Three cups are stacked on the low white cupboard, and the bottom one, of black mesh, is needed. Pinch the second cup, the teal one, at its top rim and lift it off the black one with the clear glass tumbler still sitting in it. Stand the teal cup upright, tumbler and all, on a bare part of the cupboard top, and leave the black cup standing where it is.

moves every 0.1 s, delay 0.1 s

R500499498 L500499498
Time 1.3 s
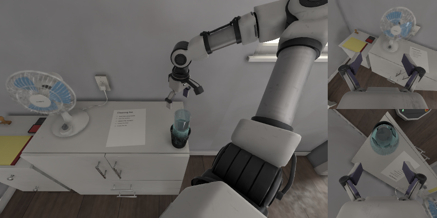C546 R514609366500600500429500429096e581520341 L361576287468542585592493538096e405492197

R496500494500502500500
R488500487499505500500
R478501478499510500500 L500500498
R468501470499514500500
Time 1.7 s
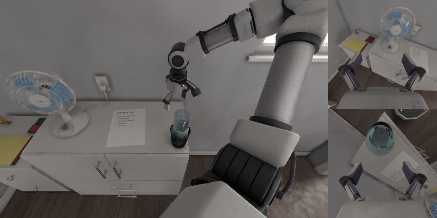C546 R510610361500600499424500435096e571512339 L361576287468542585592494538096e404492197

R461503464499517501500
R458505461500519502500
R460509461501520503500
R464512463501521504500
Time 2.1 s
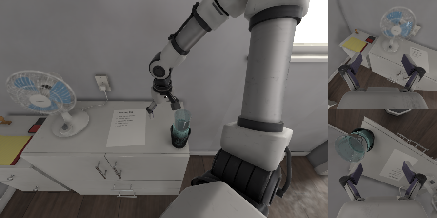C546 R494612347500600500411500455096e538495327 L361576287468542585592493538096e405492197

R469515468502521505500
R476516474503520506500
R483517480504520506500
R488517486505519505500
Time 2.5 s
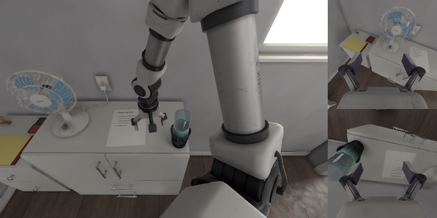C546 R484619336496600506402497483096e510492313 L361576287468542585592493538096e406492198

R493517492506519504500
R498516497507519503500
R501513500506516502500
R503509501505511501500
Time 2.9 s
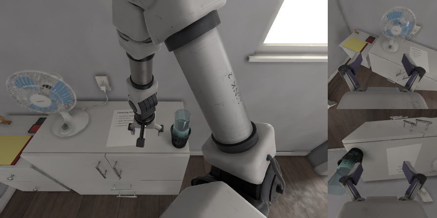C546 R482625335496599516400495508096e495496306 L361576287468542585592493538096e405492198

R504505502504508501500
R505504503503507500500e493505502 Le498501502
R504504503503506500500
R504505502503507500500e495508493 Le503506499
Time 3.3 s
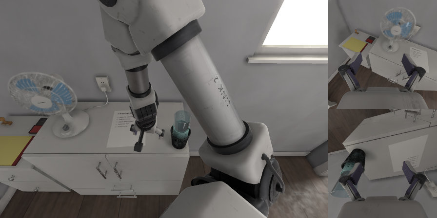C546 R483628336498598521402494517096e492499306 L361576286468542585592493538096e405492197

R506504503505511499500
R510510507507515498500
R512514510508518496500
R514513512508518495500
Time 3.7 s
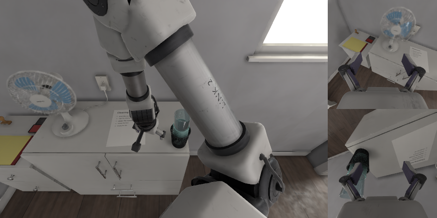C546 R486632339505596529407494535096e486503307 L361576287468542585592493538096e405492198

R515512512508518495500
R516511512508519494500
R516510511508518493500
R515510511508518492500
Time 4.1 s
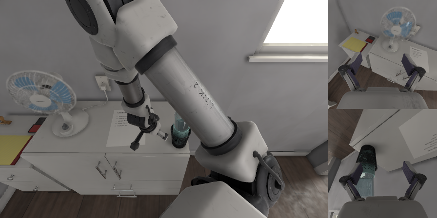C546 R492636344521591535419497558096e481509310 L361576286468542585592493538096e405492197

R513510511508518492500
R512510511507518491500
R511509509507517491500
R510507508507517490500
